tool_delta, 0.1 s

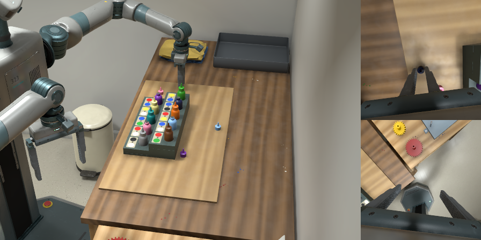R -351 962 1127, 0 100 0, -83 0 -56, 128. L 10 1174 1965, 0 100 0, -16 0 -99, 26. Base. Camera 1211, 0 57 82, 100 0 0

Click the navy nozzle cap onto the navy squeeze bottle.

R500500500500500500500 L500500500500500500481 B500500500
